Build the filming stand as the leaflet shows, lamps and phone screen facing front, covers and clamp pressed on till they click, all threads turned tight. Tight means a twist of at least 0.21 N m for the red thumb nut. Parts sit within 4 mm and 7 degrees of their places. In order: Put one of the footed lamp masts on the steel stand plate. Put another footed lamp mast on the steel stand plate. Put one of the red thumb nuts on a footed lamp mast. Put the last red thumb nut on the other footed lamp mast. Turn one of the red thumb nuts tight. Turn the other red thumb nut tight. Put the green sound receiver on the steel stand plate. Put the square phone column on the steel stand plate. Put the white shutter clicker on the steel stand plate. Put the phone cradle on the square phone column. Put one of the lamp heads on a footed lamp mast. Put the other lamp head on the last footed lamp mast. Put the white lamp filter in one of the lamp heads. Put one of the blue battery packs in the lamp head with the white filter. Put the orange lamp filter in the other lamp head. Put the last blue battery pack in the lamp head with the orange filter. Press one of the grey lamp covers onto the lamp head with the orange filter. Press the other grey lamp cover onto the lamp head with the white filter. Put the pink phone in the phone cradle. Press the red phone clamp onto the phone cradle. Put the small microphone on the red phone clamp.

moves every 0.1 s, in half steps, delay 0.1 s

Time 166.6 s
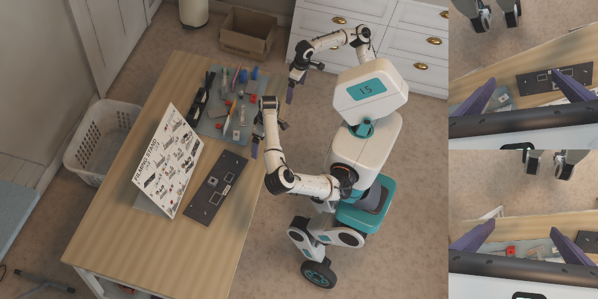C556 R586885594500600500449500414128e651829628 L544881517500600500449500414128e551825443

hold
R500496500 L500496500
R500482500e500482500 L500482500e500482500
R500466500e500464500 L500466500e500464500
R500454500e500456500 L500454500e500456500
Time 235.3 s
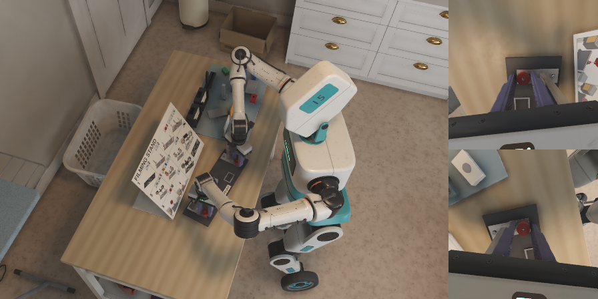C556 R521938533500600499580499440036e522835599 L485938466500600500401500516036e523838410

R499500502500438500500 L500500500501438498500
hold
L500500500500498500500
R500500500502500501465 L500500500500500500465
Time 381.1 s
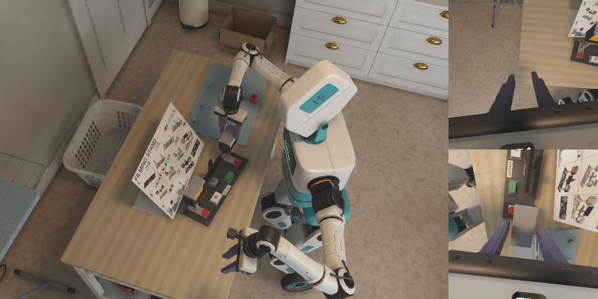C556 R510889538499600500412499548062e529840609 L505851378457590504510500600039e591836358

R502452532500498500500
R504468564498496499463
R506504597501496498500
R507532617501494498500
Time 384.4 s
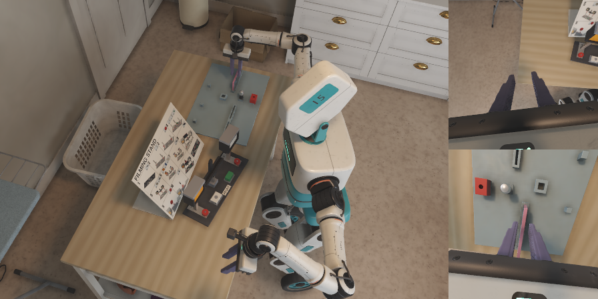C556 R519919654500600499404500529025e591847632 L505851378457590504510500600039e591836358

R501540503
R499542502
R500538500
R500532500500500500475
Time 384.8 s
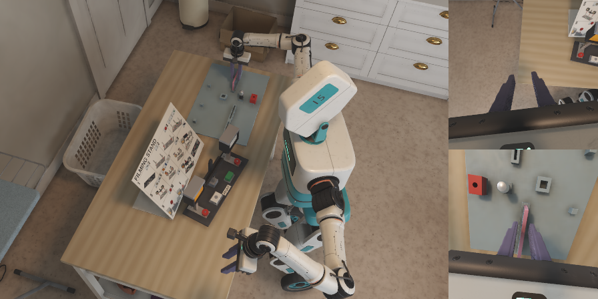C556 R520929655500600500404500529025e590847632 L505851378457590504510500600039e591836358

R500518500
hold
hold
hold
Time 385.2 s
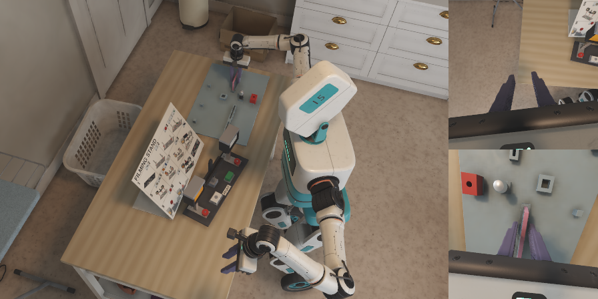C556 R520932655500600500404500529011e589847632 L505851378457590504510500600039e591836358

R500500500
R500496500
R500480500e505506503
R498460495e509506500
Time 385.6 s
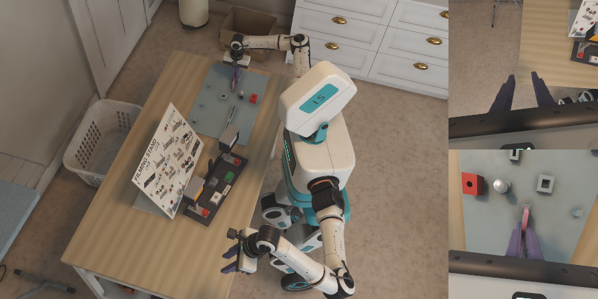C556 R520930655500600500404500529008e590847632 L505851378457590504510500600039e591836358

R495448469
R489446437500502500500
R483448412501504498500
R482452395501504498500
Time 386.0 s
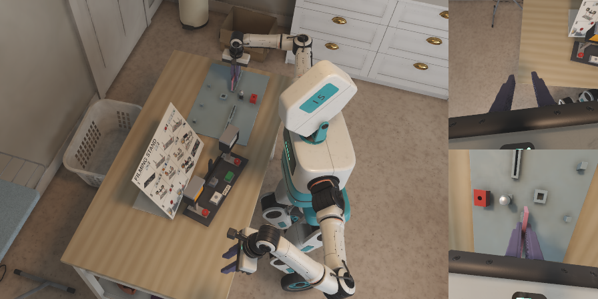C556 R517919642500600501405500531008e591847632 L505851378457590504510500600039e591836358

R482454387498504499500
R480452386
R480452386498504499500e459506502
R480452386e449506499
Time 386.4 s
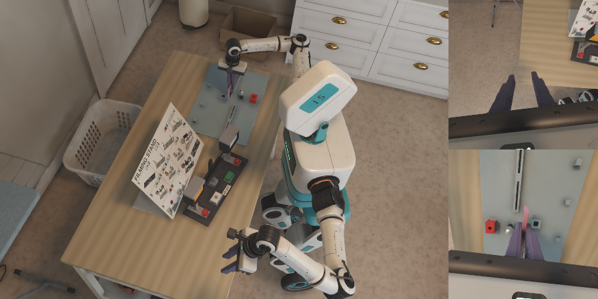C556 R513908618500600501406500534008e586847632 L505851378457590504510501600039e591836358

R480452386498504499500e439502497
R480452386498504499500
R480452386498504499500
R480454386500504500500
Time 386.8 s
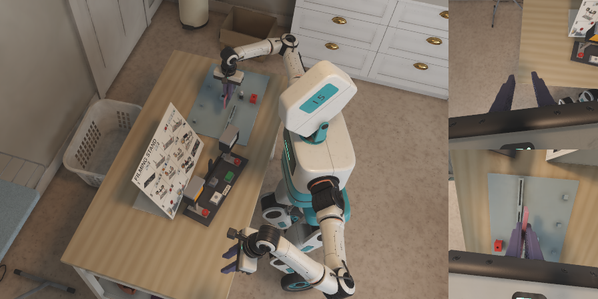C556 R508898593501600500407500537008e570847631 L505851378457590504510501600039e591836358

R480454386499504502500
R480452386e401480460
R482452387498504499500e402474454
R481452388e400470440
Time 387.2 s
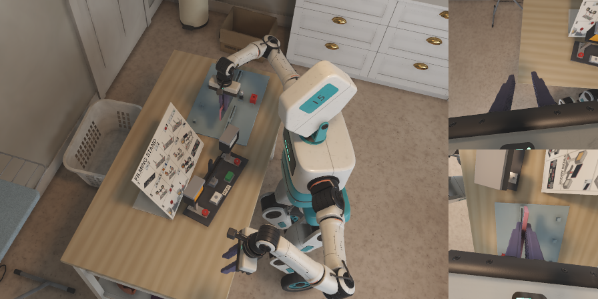C556 R503887568500600500408500539008e548843623 L505851378457590504510501600039e591836358

R480454387498504499500e408460433
R480452386e420448427
R482452387499504502500e432434420
R481452388499504502500e446426415
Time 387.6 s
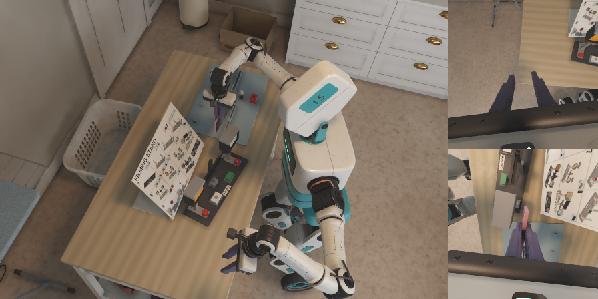C556 R498877543501600500409500542008e529832607 L505851378457590504510501600039e591836358

R480452387499504502500e455430411
R480452387499504502500e458444404
R480454387497504501500e464454397
R481462388498504499500e475456396
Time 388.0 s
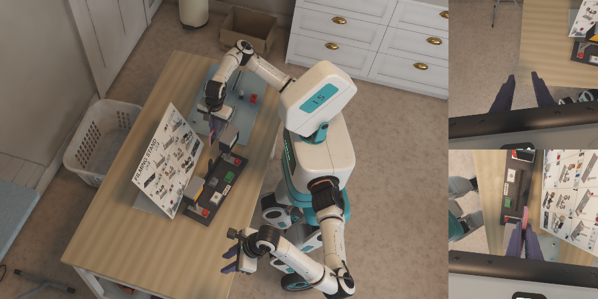C556 R493867518501600500411500545008e519819585 L505851378457590504510501600039e591836358

R483494394499504502500e482466404
R485532403e482492420
R490578439499502502500e478524458
R494610477e478546494
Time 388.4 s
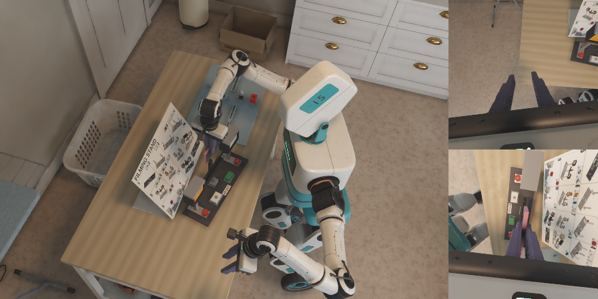C556 R490873498500600501412500547008e514817568 L505851378457590504510500600039e591836358

R497620496e481552511
R499612502e482560514
R502588501
R502560501
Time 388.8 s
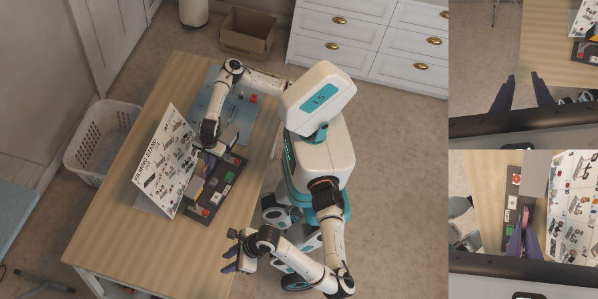C556 R490897497500600500412500547008e510828570 L505851378457590504510500600039e591836358

R500530500
hold
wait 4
R501498503
hold
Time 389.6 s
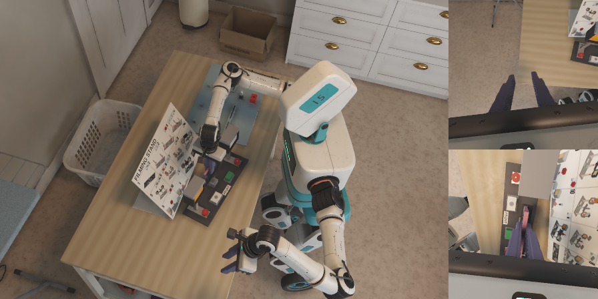C556 R490901497500600500412500547008e510830570 L505851378457590504510500600039e591836358

hold
hold
R499500502
R496500505
R495504506
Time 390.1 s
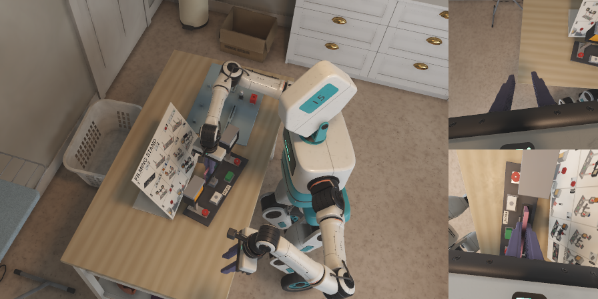C556 R490901498500600500412500547008e510830570 L505851378457590504510500600039e591836358

R496508503
R500510500
R501510498
R500510500
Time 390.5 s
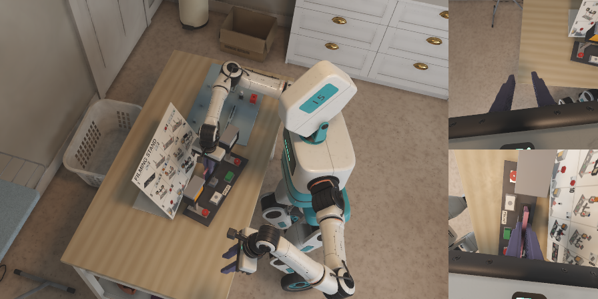C556 R489903498500600500412500547008e510831571 L505851378457590504510500600039e591836358

R500510500
R502510501
hold
R500502500
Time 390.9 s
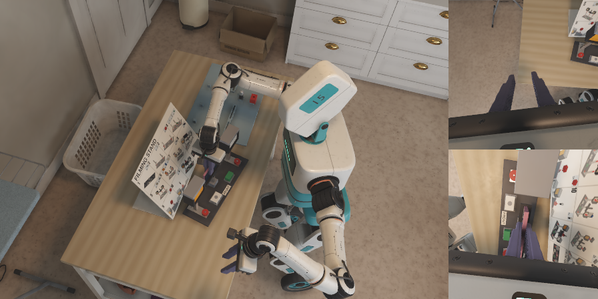C556 R489905499500600500412500547008e509832571 L505851378457590504510500600039e591836358

hold
hold
R500500500
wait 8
R500500500500500500513
hold
hold
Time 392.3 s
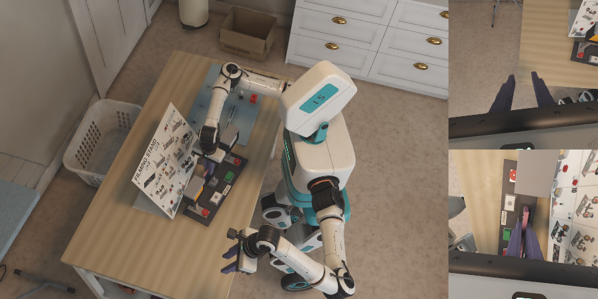C556 R489905498500600500412500547020e509832571 L505851378457590504510500600039e591836358

hold
R500490500
R500472500
R500454500
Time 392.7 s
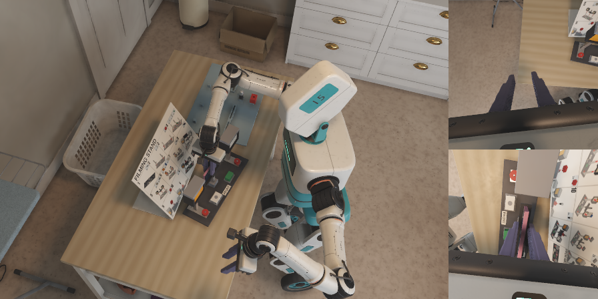C556 R489902498500600500412500547021e510831571 L505851378457590504510500600039e591836358

R500446500
R502434505
R505416516501504498500
R518424545501514498531
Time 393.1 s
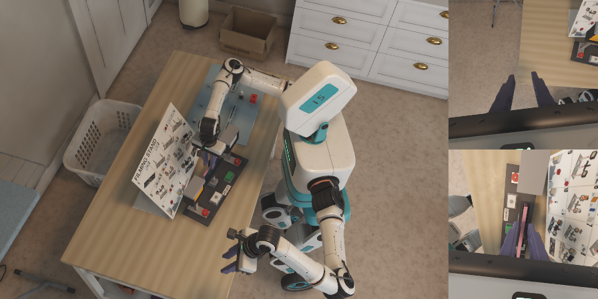C556 R490887500500600500412500548021e512825572 L505851378457590504510500600039e591836358

R533460583500526500500
R542490610500532500500
R546502619501536498500e552504612
R546504619501536498500e563508611
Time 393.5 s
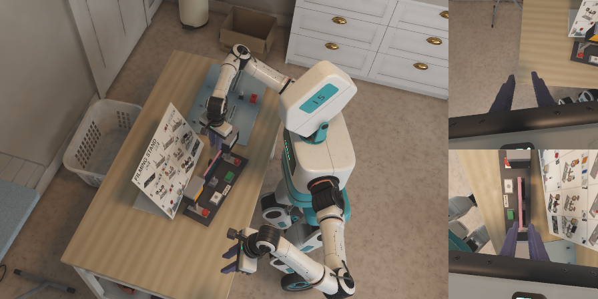C556 R498882521500600499426500567043e521823593 L505851378457590504510500599039e591836358

R546506619501536498500
R548508620501536498500
R548512620501536498500
R546514619504536497500
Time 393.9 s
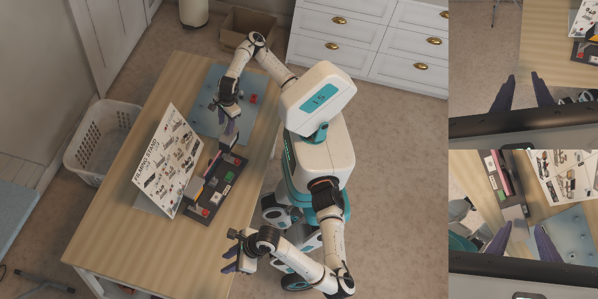C556 R509883547499600499446501584052e540829615 L505851378457590504510500599039e591836358

R546518619504536497500
R547522617501534498500
R545524616501534498500
R545528616503536499500
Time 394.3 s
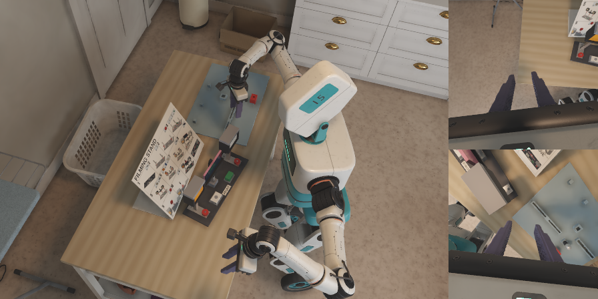C556 R520887572500600499471501596052e564843629 L505851378457590504510500599039e591836358

R545532616503536499500
R545534616503534499500e615568507
R545538613501534498500e615550497
R543540612501534498500e617518488
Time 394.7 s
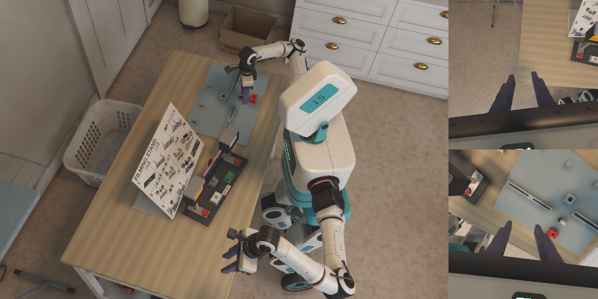C556 R530895597499600498497502600052e591856631 L505851378457590504510500599039e591836358

R545540616504534497500e613486482
R544548611503532499500e605462476
R539562602503530499500e586454475
R531580582504524500500
